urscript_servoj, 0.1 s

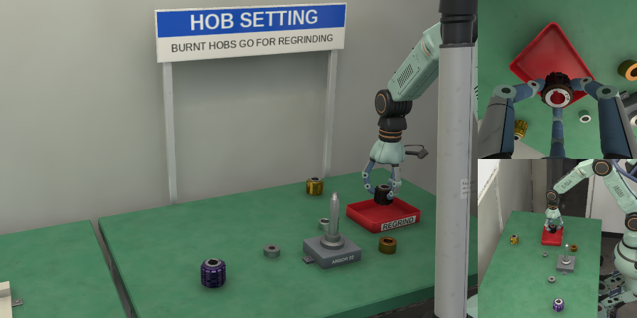R joints 0 21 106 0 44 -120, 453 -3 91, 0 0 -100, -50 87 0, 45, tips 0 -30 146, 26 16 146, -26 16 146. Torso joints 222. Camera -756 785 701, 90 -27 -35, -29 -96 0
servoj([0.0065, 0.3634, 1.8464, 0.0035, 0.7598, -2.1001])
rq_move(174)
set_thumb([0.000, -0.030, 0.146])
set_index([0.026, 0.016, 0.146])
set_middle([-0.026, 0.016, 0.146])
set_torso([0.222])

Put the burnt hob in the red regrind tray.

servoj([0.0057, 0.4084, 1.8575, 0.0041, 0.7026, -2.1001])
rq_move(201)
set_thumb([0.000, 0.004, 0.128])
set_index([-0.017, -0.008, 0.113])
set_middle([0.017, -0.009, 0.113])
